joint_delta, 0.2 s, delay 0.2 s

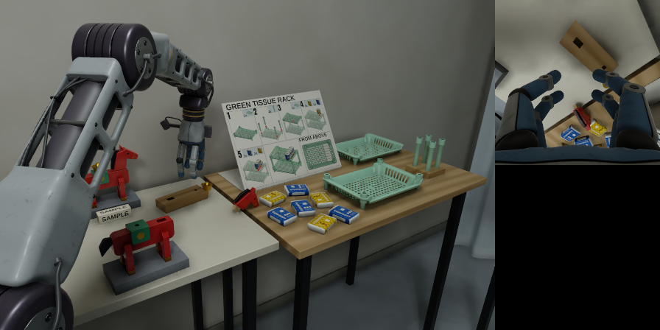R joints -2 46 66 6 69 -8, 1002 45 127, -2 10 -99, 99 13 -1, 47, tips 19 -32 146, 18 31 146, -18 31 146, -18 -32 146. Torso joints 311. Camera 62 -359 554, 90 23 -38, 24 -97 0

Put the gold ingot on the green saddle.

R484662220443605631501i500500500m500501499r500501500
